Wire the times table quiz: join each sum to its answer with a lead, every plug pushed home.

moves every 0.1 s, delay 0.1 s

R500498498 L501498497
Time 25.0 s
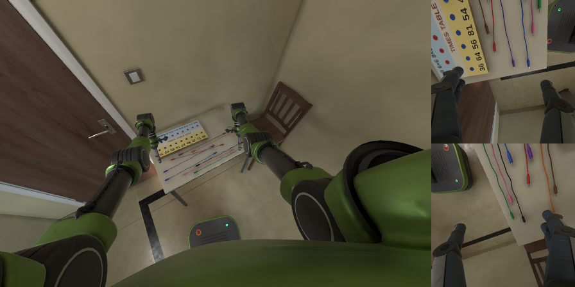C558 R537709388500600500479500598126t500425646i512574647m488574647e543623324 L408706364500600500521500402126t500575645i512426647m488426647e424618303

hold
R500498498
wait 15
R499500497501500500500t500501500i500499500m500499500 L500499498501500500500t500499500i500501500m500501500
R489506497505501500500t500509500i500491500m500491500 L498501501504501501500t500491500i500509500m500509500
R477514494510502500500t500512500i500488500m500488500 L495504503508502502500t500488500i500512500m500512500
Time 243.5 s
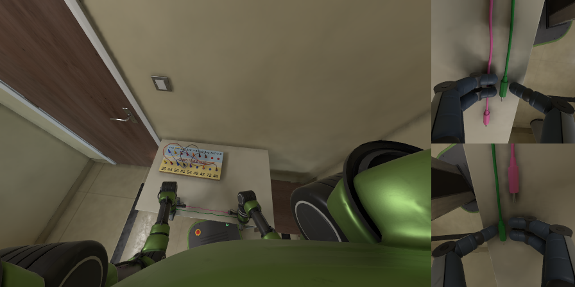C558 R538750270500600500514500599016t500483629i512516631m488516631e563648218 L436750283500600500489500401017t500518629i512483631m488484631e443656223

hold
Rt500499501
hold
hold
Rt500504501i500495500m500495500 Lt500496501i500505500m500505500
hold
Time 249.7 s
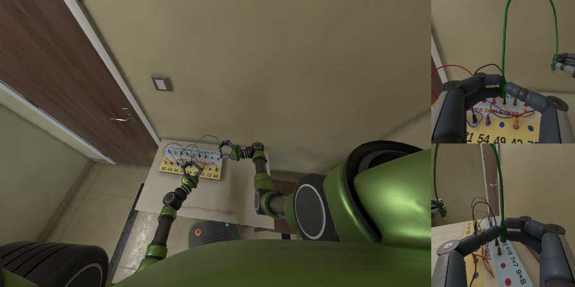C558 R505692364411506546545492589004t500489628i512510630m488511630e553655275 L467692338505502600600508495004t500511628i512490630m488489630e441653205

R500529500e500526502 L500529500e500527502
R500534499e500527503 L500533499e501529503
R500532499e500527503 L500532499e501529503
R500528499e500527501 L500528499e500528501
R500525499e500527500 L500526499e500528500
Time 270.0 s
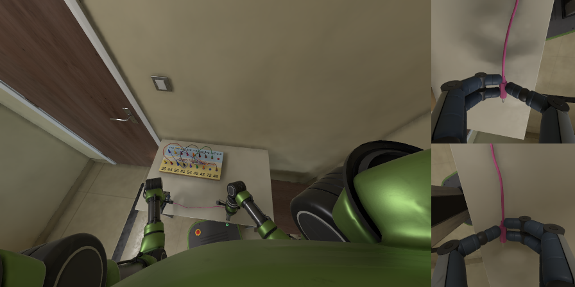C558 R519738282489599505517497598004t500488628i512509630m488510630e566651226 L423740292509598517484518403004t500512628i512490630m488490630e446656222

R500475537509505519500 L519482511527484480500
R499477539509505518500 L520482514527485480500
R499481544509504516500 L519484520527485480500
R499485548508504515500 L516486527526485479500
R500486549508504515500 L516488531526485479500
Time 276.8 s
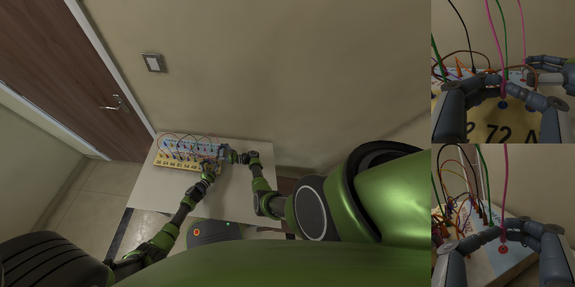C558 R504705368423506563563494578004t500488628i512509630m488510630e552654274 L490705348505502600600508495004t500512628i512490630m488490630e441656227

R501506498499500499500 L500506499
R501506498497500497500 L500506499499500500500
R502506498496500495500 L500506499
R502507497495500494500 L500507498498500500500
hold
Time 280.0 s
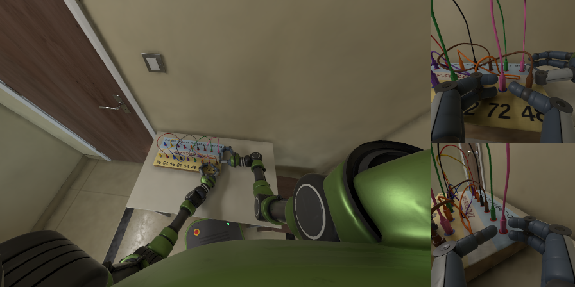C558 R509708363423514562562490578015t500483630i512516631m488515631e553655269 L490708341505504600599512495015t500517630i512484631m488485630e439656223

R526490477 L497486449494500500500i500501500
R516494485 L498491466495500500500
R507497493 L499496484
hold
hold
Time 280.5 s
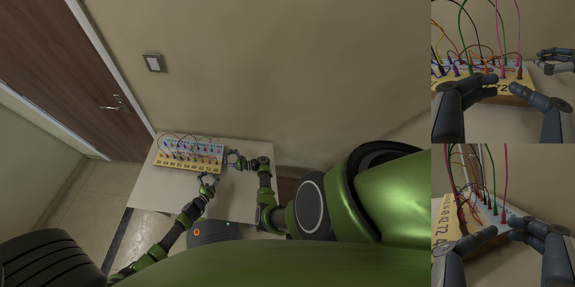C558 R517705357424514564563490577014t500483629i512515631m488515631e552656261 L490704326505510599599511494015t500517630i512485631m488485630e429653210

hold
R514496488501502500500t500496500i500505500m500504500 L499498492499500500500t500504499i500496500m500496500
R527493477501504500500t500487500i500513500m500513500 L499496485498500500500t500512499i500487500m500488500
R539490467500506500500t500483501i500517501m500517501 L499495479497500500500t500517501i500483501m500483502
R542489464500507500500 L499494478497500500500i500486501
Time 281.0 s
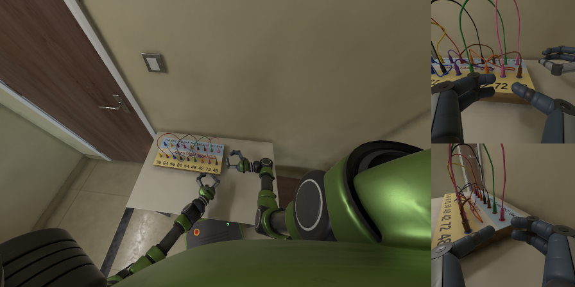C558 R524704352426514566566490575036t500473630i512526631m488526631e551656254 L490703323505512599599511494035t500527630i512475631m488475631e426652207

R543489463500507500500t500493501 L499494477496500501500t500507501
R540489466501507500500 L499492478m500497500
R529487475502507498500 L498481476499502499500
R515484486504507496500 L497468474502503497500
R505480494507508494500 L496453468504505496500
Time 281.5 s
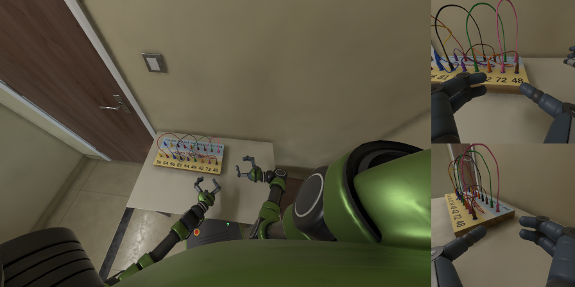C558 R537700341433514573572489569049t500466631i512532632m488533632e546656246 L489699315506515599599511493050t500534631i512467632m488467632e420649204

R500476498508509492500 L495444465505506495500
R499477499508509492500 L495444466506506495500
R499480499507508493500 L495452472505506496500
R500488499505506496500 L497468482
L499483491
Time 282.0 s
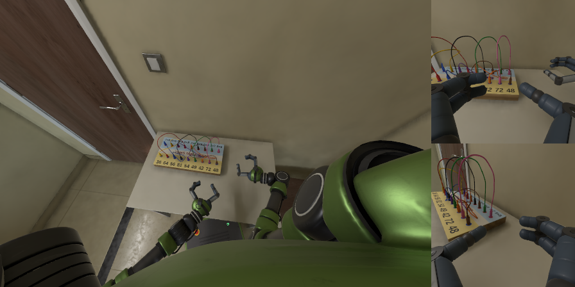C558 R538691340443513581577475558050t500466631i512532632m488533632e540654237 L487679303514509599599506486050t500534631i512467632m488467632e407641195

R501498500
hold
hold
hold
hold
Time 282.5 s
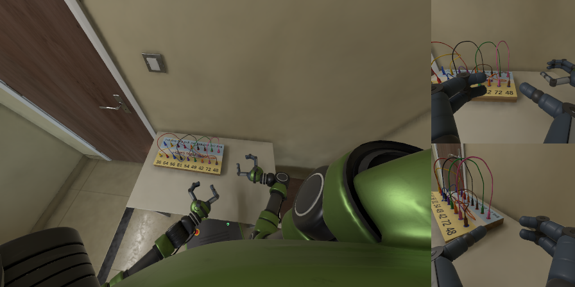C558 R538690340445512582578473556050t500466631i512532632m488533632e538654235 L487676301515508599599506484050t500534631i512467632m488467632e404639193

hold
hold
hold
hold
hold
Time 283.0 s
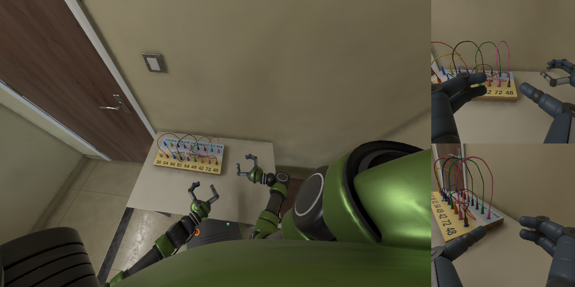C558 R538690340445512582578473556050t500466631i512532632m488533632e538654235 L487676301515508599599506484050t500534631i512467632m488467632e404639193

done
